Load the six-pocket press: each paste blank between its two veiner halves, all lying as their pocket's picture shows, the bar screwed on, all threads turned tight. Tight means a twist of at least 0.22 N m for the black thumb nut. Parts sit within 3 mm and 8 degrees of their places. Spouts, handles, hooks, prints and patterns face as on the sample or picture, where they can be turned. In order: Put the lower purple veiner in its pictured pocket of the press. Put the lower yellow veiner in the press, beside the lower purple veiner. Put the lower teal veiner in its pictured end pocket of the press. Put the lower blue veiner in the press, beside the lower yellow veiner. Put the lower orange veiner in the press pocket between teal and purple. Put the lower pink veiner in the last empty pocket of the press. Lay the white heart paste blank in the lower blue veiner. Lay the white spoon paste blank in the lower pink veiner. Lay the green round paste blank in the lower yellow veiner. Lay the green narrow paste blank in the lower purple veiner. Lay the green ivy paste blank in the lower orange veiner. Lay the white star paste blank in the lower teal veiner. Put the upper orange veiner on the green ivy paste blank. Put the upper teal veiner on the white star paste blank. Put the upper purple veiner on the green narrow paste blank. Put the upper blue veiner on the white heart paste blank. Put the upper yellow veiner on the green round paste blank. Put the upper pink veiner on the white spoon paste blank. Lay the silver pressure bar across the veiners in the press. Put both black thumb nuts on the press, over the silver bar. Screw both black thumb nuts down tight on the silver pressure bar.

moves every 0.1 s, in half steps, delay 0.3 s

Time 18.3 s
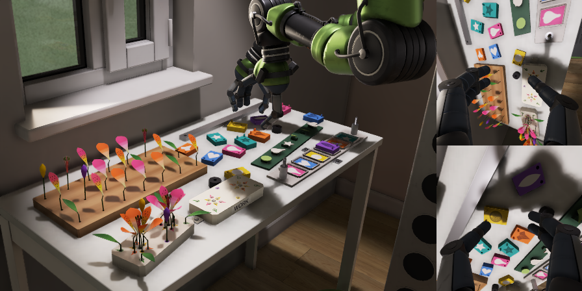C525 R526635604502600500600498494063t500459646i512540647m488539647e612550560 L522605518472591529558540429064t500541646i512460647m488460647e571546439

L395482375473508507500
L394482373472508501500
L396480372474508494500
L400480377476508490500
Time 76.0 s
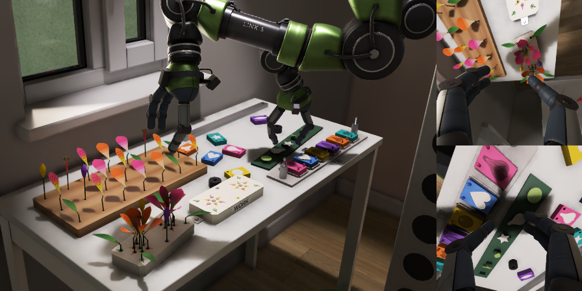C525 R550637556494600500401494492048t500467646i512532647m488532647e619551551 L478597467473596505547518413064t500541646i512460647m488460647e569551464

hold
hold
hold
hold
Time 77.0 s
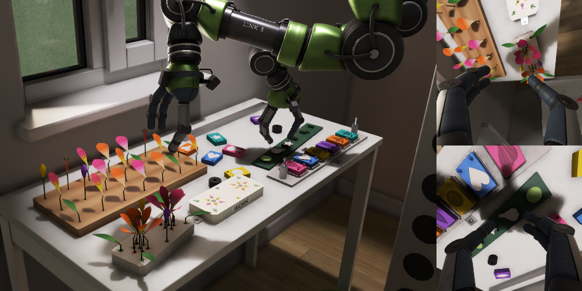C525 R547637559499600500405499469048t500467646i512532647m488532647e612550551 L477597467473596505547518413064t500541646i512460647m488460647e569551464

R503536501
R502524499
R502514499
hold
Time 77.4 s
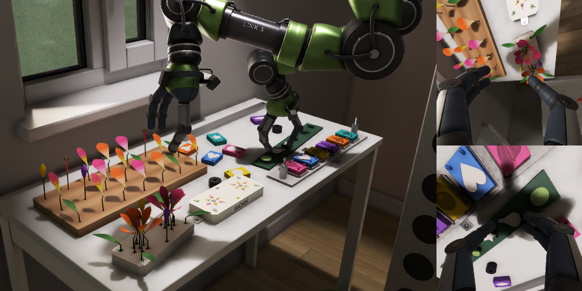C525 R547644559500600500405500469048t500467646i512532647m488532647e608550551 L478597467473596505547518413064t500541646i512460647m488460647e569551464

hold
hold
hold
Rt500505500i500494500m500494500
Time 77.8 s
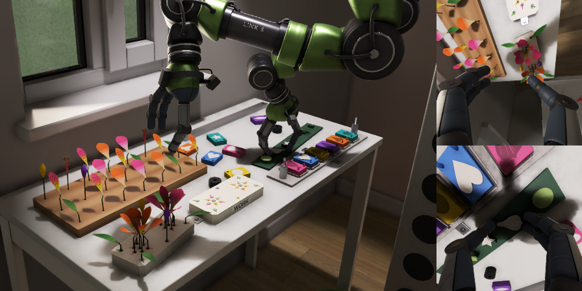C525 R547646559500600500405500469048t500467646i512532647m488532647e606549551 L478597467473596505547518413064t500541646i512460647m488460647e569551464

hold
Rt500505500
Rt500502500i500499500m500499500
Rt500502499i500498499m500498499
hold
R502490499t500503499i500497499m500497499
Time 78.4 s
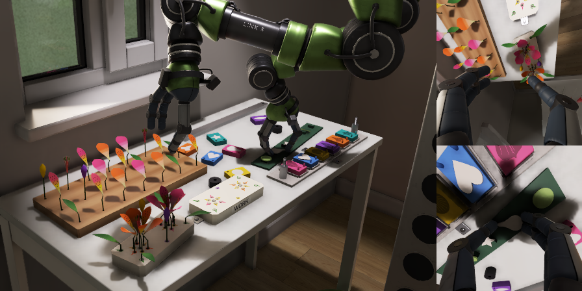C525 R547647559500600500405500469039t500471646i512527647m488527647e606549551 L478597467473596505547518413064t500541646i512460647m488460647e569551464

R502474499
R504458494501508502500i500498500
R509444485499518509500
R515448470499540513500
R527466450497564514500
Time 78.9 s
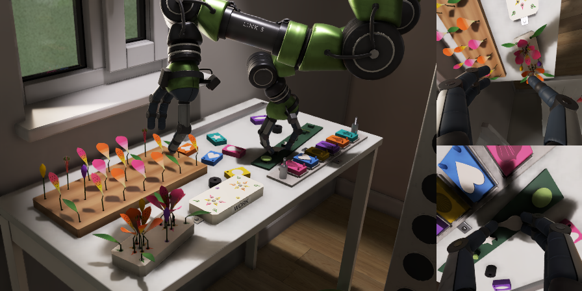C525 R547645559500600500405500469038t500472645i512527646m488526646e607549551 L478597467473596505547518413064t500541646i512460647m488460647e569551464

R531482430496588506500
R535494418495604493500
R534498416495608487500
R536500422495602487500
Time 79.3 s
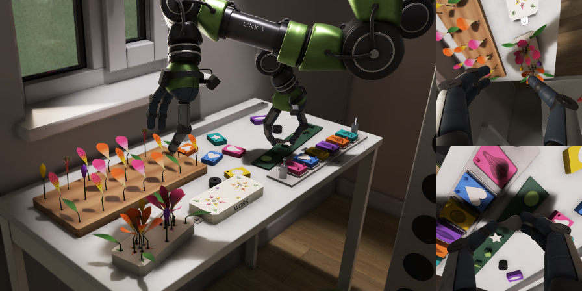C525 R549637554493600501401493492038t500472645i512527647m488526646e616551550 L478597467473596505547518413064t500541646i512460647m488460647e569551464

R531500435496584491500
R523500451496562495500
R515500470497538499500
hold
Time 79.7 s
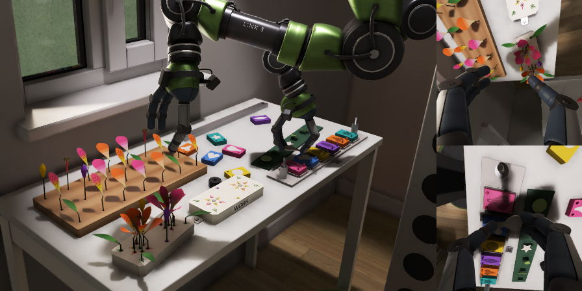C525 R555637541499600501412498547038t500472645i512527647m488526646e620551550 L477598467473596505547518413064t500541646i512460647m488460647e569551464

hold
hold
hold
hold
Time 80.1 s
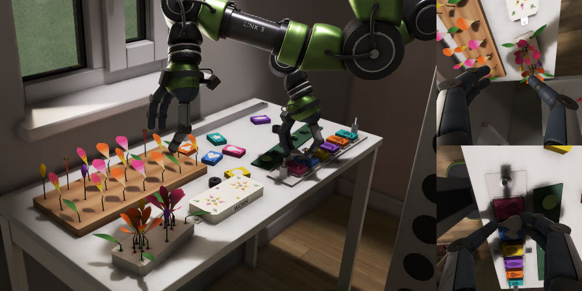C525 R557637536500600500424500565038t500472645i512527647m488526646e624552550 L478597467473596505547518413064t500541646i512460647m488460647e569551464

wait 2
R494508492
R489518483
R486524482
R490526487
R495520493
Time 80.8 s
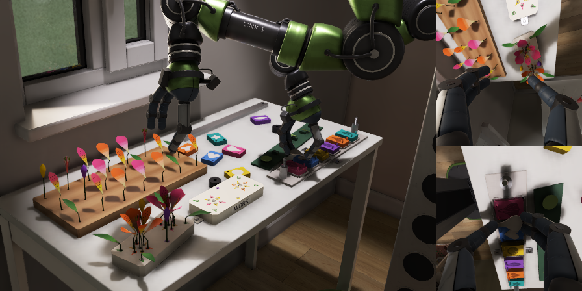C525 R557637536500600500424500565038t500472645i512527647m488526646e624552550 L478597467473596505547518413064t500541646i512460647m488460647e569551464

R500516496
hold
hold
hold
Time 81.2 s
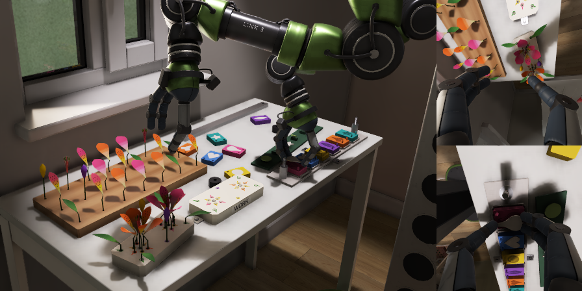C525 R555641533500600500424500565038t500472645i512527647m488526646e620551550 L477598467473596505547518413064t500541646i512460647m488460647e569551464

hold
Rt500501500i500499500m500499500
Rt500499500i500499500m500499500
R502498499t500498500i500502500m500502500
Rt500497500i500503500m500503500
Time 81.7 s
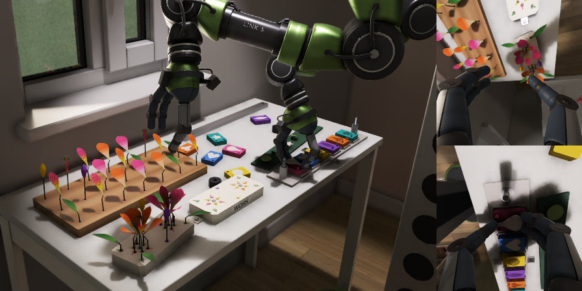C525 R555642533500600500424500565038t500472645i512527647m488526646e620551550 L478597467473596505547518413064t500541646i512460647m488460647e569551464

Rt500496500i500505500m500505500
Rt500498500
Rt500498500i500503500m500503500
hold
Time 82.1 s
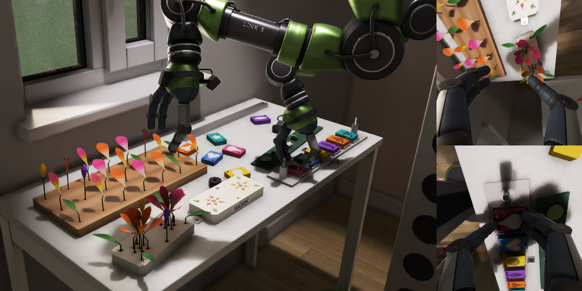C525 R555642533500600500424500565042t500469645i512528647m488528647e620551550 L478597467473596505547518413064t500541646i512460647m488460647e569551464

R503490501
R503476501
R495468504500506500500
R487470510500516500500
R467478525500534500500
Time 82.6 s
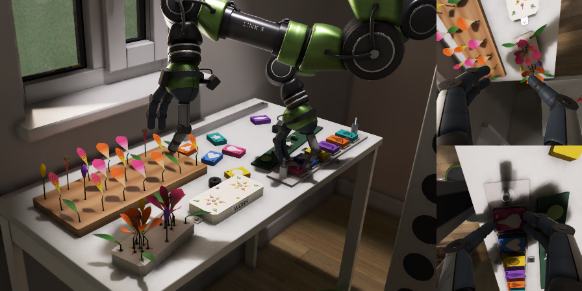C525 R555642533500600500424500565048t500467645i512532647m488532647e620551550 L478597467473596505547518413064t500541646i512460647m488460647e569551464

R445488540500554500500
R430494549500568500500
R423498554500574500500
R433498548500564500500
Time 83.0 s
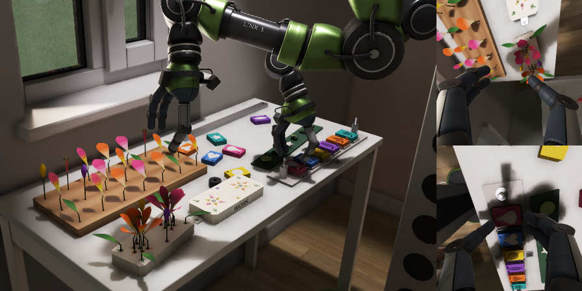C525 R553638535500600500429500570048t500467645i512532647m488532647e621551550 L478597467473596505547518413064t500541646i512460647m488460647e569551464

R450498536500548500500
R473498522500530500500
hold
R497500503501506502500
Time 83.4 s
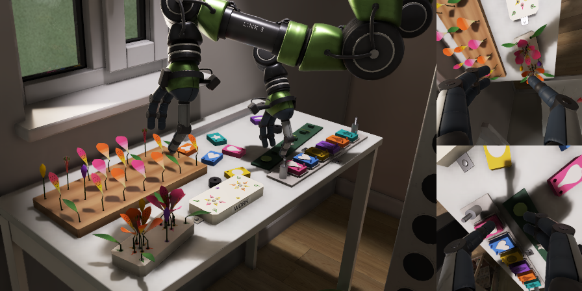C525 R541637543500600500460500592048t500467645i512532647m488532647e614551551 L477597467473596505547518413064t500541646i512460647m488460647e569551464

hold
hold
hold
hold
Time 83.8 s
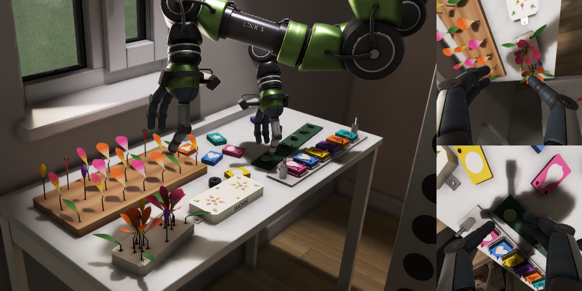C525 R537637545501600500472500596048t500467645i512532647m488532647e612550552 L478597467473596505547518413064t500541646i512460647m488460647e569551464

hold
R504518500t500505500i500495500m500495500
R504534500
R504546500i500495500m500495500
R503544501t500503499i500497499
R503534501t500511497i500491498m500491498
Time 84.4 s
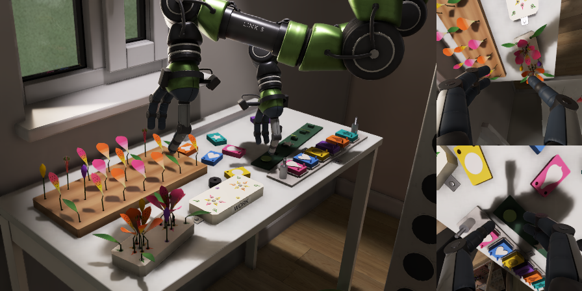C525 R537637545500600500472500596047t500468645i512531647m488531647e612550552 L478597467473596505547518413064t500541646i512460647m488460647e569551464

R503524501t500503500i500497500m500498500
R502514499t500508499i500493499m500493499
Rt500495502i500504501m500504501
hold
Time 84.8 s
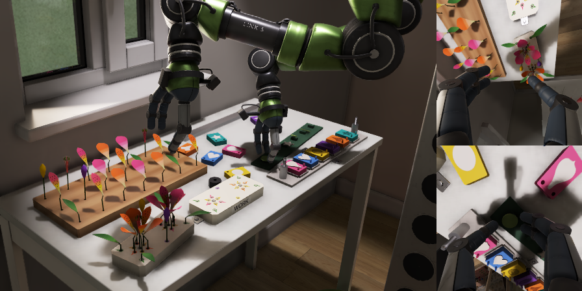C525 R537645546500600500472500596034t500474644i512525646m488525646e609550553 L478597467473596505547518413064t500541646i512460647m488460647e569551464

hold
hold
hold
Rt500505500i500495500m500495500
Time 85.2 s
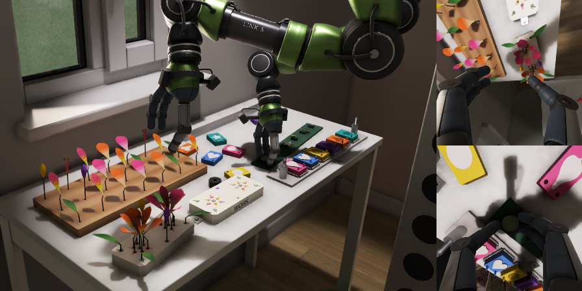C525 R538646546500600500472500596032t500475645i512524646m488524646e608549553 L478597467473596505547518413064t500541646i512460647m488460647e569551464

Ri500495500
Rt500505500m500495500
Rt500505500i500495500m500495500
Rt500505500i500495500m500495500
Rt500501500i500499500m500499500
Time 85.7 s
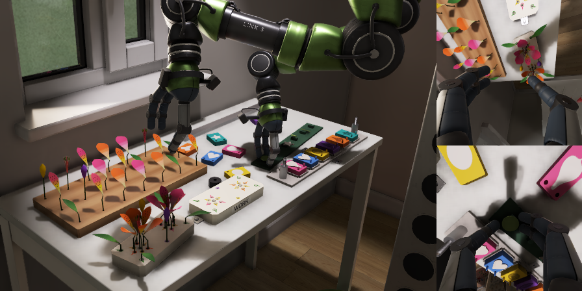C525 R537646546500600500472500596030t500476646i512523646m488523647e608549553 L478597467473596505547518413064t500541646i512460647m488460647e569551464

Rt500501499m500499499
hold
R502490499t500504499i500498499m500497499
R502474499
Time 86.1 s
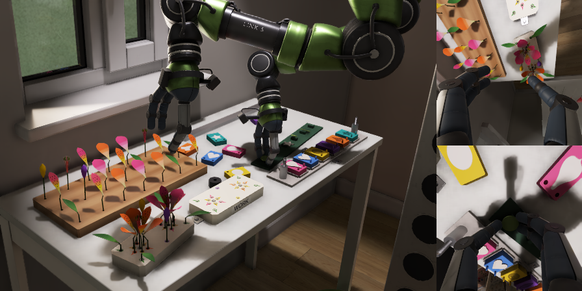C525 R537646546500600500472500596024t500479646i512520647m488520647e608549553 L478597467473596505547518413064t500541646i512460647m488460647e569551464

R512456502500504500500
R528444505500510500500
R557450513500518500500
R589466521500530500500
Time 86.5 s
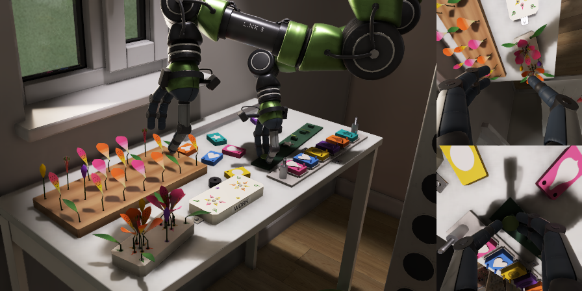C525 R537644546500600500472500596023t500480645i512520646m488520646e609550553 L478597467473596505547518413064t500541646i512460647m488460647e569551464

R620484527500540500500
R641494532500548500500
R646498532500550500500
R636498529500548500500
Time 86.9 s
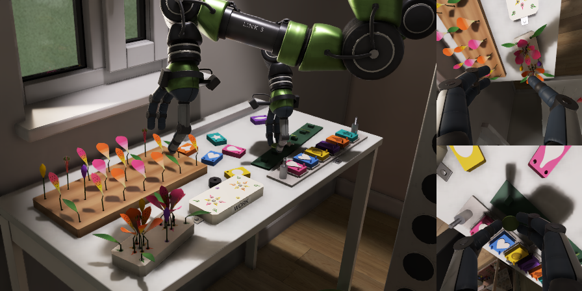C525 R546637548500600500483500598023t500480646i512520646m488520647e621551551 L477598467473596505547518413064t500541646i512460647m488460647e569551464

R612498524502538499500
R581500516502528499500
R550502509502516499500
R524502505
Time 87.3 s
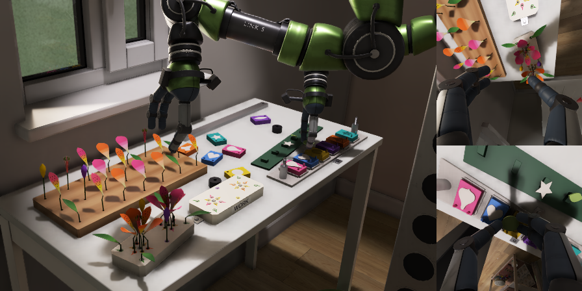C525 R568637553500600499509501600023t500480646i512520646m488520647e644550545 L478597468473596505547518413064t500541646i512460647m488460647e569551464

hold
hold
hold
hold
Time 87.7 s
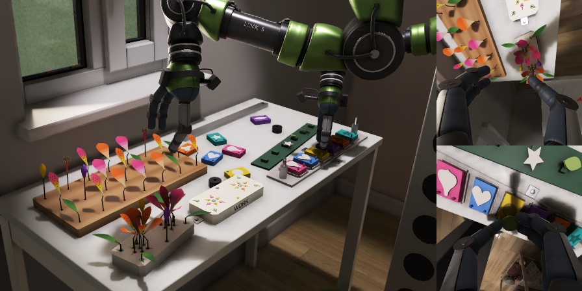C525 R577637554500600500519500598023t500480646i512520646m488520647e652548539 L478597467473596505547518413064t500541646i512460647m488460647e569551464

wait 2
R490508502
R481518501
R479524502
R485526500
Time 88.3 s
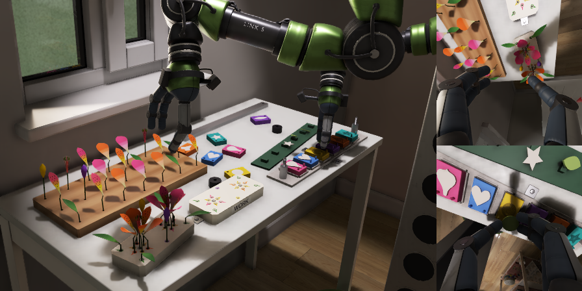C525 R577637555500600500519500598023t500480646i512520646m488520647e652548539 L478597467473596505547518413064t500541646i512460647m488460647e569551464

R492520501
R497516499
hold
R502504499
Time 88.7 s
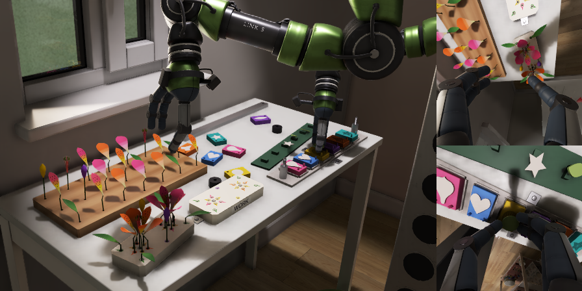C525 R574641555500600500519500598023t500480646i512520646m488520647e649549541 L478597467473596505547518413064t500541646i512460647m488460647e569551464

hold
hold
Rt500501500i500499500m500499500
R500498500t500499500i500499500m500499500
Rt500498500i500502500m500502500
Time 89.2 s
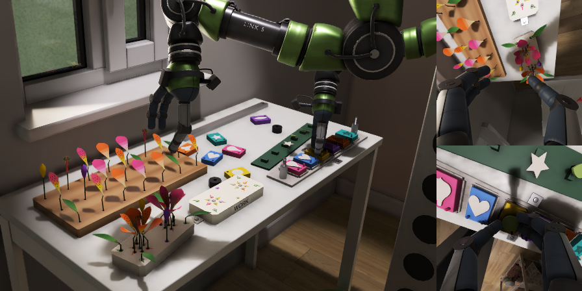C525 R573642555500600500519500598023t500480646i512520646m488520647e648549541 L478597467473596505547518413064t500541646i512460647m488460647e569551464

Rt500497500i500503500m500503500
Rt500496500i500505500m500505500
Rt500496500i500503500
Ri500502500m500502500
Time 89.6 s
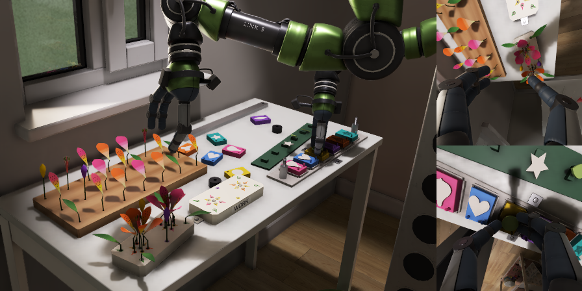C525 R573642555500600500519500598026t500478646i512521647m488521647e648549541 L478597467473596505547518413064t500541646i512460647m488460647e569551464

hold
R502488499
R502466499
R502456499
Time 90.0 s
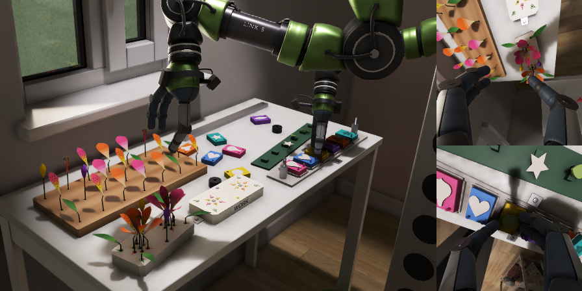C525 R573642555500600500519500598033t500474646i512524647m488525647e648549541 L478597467473596505547518413064t500541646i512460647m488460647e569551464

hold
R502482499
hold
hold
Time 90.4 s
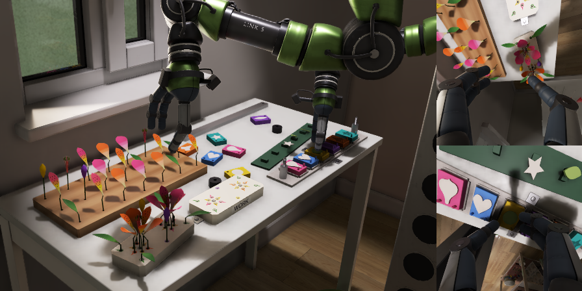C525 R573638555500600500519500598034t500474646i512525647m488525647e649549541 L478597467473596505547518413064t500541646i512460647m488460647e569551464

hold
Ri500501500
Rt500493502i500508502m500507502
Rt500477504i500523504m500523504
Rt500461502i500536502m500539502
Rt500461498i500537499m500540498
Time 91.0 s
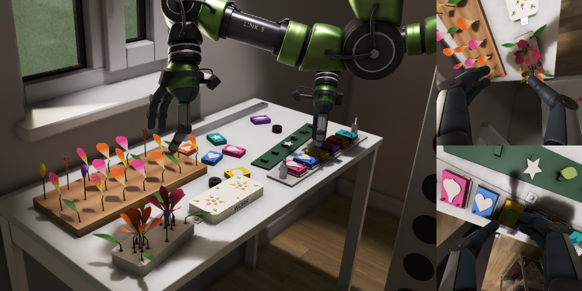C525 R573636555500600500519500598034t500474646i512525647m488525647e650548540 L478597467473596505547518413064t500541646i512460647m488460647e569551464

Rt500473496i500528496m500528495
Rt500485496i500517496m500515496
Ri500508498
hold
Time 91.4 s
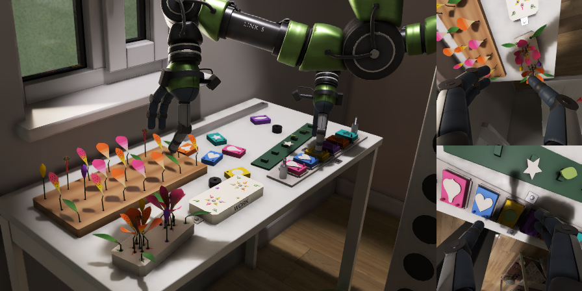C525 R573636555500600500519500598102t500440649i512557650m488559650e650548540 L478597467473596505547518413064t500541646i512460647m488460647e569551464

R501500502t500504500i500496500m500496500
R498500510498490501500t500512500i500488500m500488500
R494500522495474504500t500512500m500488500
R489500546492448508500t500511500i500490500m500489500
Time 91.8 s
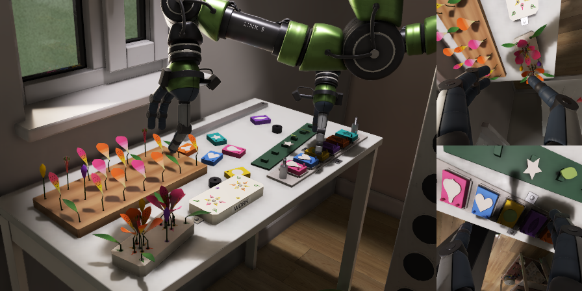C525 R573636555500600500519500598126t500425645i512574647m488574646e650548540 L478597467473596505547518413064t500541646i512460647m488460647e569551464

R482502566490424513500t500511500i500489500m500489500
R477502584488406518500t500511500i500489500m500489500
R474502593490396522500t500511500i500489500m500489500
R473500596496390528500t500511499i500489499m500489498
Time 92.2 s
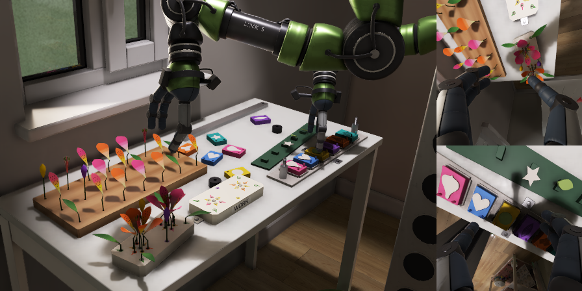C525 R572636559498600498502503600104t500439646i512560647m488560647e646549541 L478597467473596505547518413064t500541646i512460647m488460647e569551464

R475500595504390535500t500511495i500489495m500488494
R476500588506396534500t500512490i500488490m500488489
R479502578504408529500t500513485i500487485m500487486
R484512559497430514500t500511488i500489488m500489489
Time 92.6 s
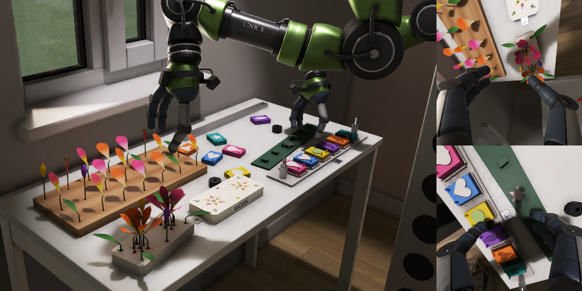C525 R567637574488599489448503585076t500453645i512546646m488546646e632551547 L478597468473596505547518413064t500541646i512460647m488460647e569551464

R489524541493452503500t500511493i500490493m500490494
R494524522494474496500t500510498i500490498m500491498
Rt500506499i500494499m500495499
R499504503499496498500t500506500i500495500m500495500
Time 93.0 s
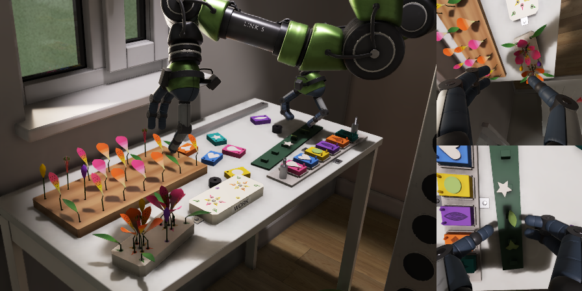C525 R564638586480596482415492552045t500468631i512530632m488530632e624551553 L478597467473596505547518413064t500541646i512460647m488460647e569551464

R502500499t500502499i500499500m500499500
Rt500502499i500499500m500499500
Ri500499500
Rt500502500m500499500
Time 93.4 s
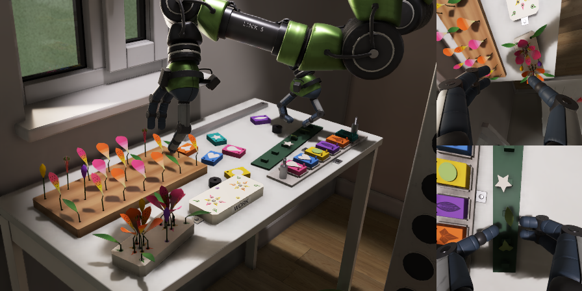C525 R563641588484596478411495545029t500477630i512523631m488523630e618551558 L478597468473596505547518413064t500541646i512460647m488460647e569551464

Rt500501500
hold
Ri500498500m500498500
Rt500501500i500499500m500499500
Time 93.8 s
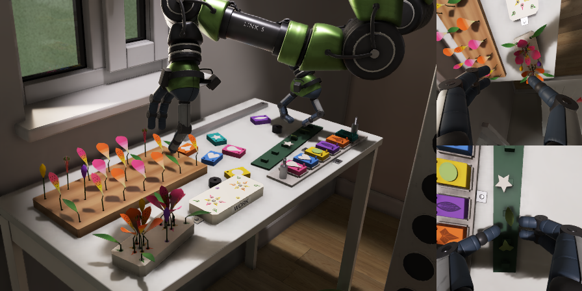C525 R563641588484596478411495545027t500478629i512522631m488522630e618551558 L478597467473596505547518413064t500541646i512460647m488460647e569551464

hold
R501510497t500500501
R498528496
R495540493
R495544493
R495538493
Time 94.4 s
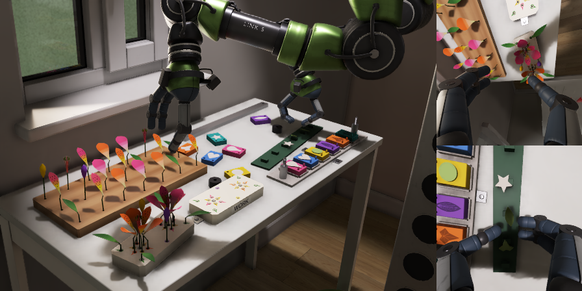C525 R563641588484596478411495545025t500479629i512521631m488521630e618551558 L478597467473596505547518413064t500541646i512460647m488460647e569551464

R498528494
R498518494503500501500
hold
hold
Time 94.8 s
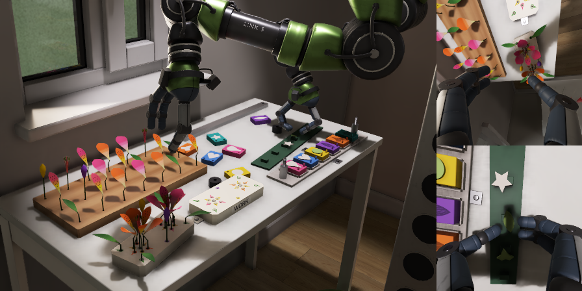C525 R562647587484596478411495545025t500479630i512521631m488521630e615550560 L478597468473596505547518413064t500541646i512460647m488460647e569551464

hold
hold
Rt500506500i500495500m500495500
hold
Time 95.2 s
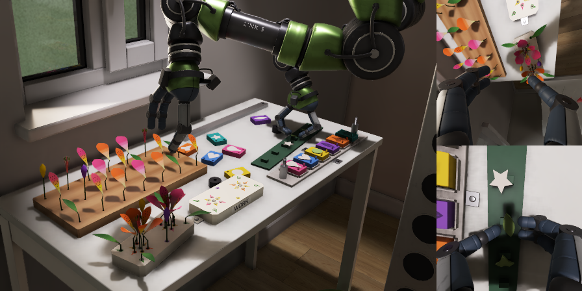C525 R562650586483596479411494545025t500479630i512521631m488521630e614550561 L478597468473596505547518413064t500541646i512460647m488460647e569551464

Ri500495500m500495500
Rt500506500i500495500m500495500
Rt500506499i500495500m500495500
Rt500501499i500495500m500495500
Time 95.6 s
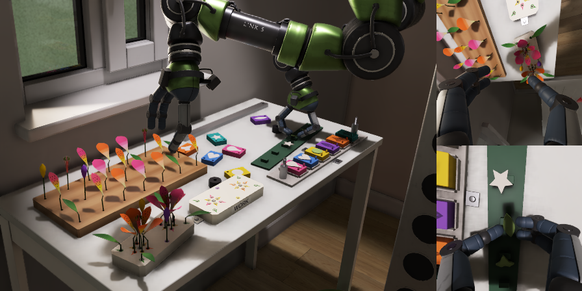C525 R562650586483596479411494545017t500483630i512517631m488517630e614550561 L478597468473596505547518413064t500541646i512460647m488460647e569551464

Rt500502498i500499499m500499499
Rt500504497i500499498m500498498
R502496499t500505497i500499498
R502488499
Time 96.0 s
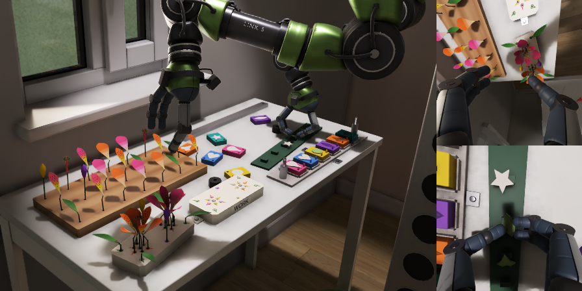C525 R562650586483596479411494545011t500485630i512513631m488513631e614550561 L478597467473596505547518413064t500541646i512460647m488460647e569551464

R502480499t500503499
R502476499
R502474499
R502474499
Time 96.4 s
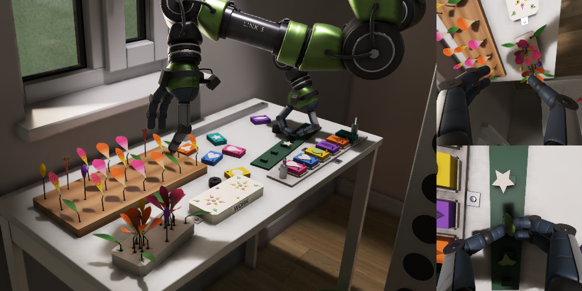C525 R562649586483596479411494545010t500487629i512514630m488514630e614550560 L478597468473596505547518413064t500541646i512460647m488460647e569551464

R502478499
hold
hold
hold
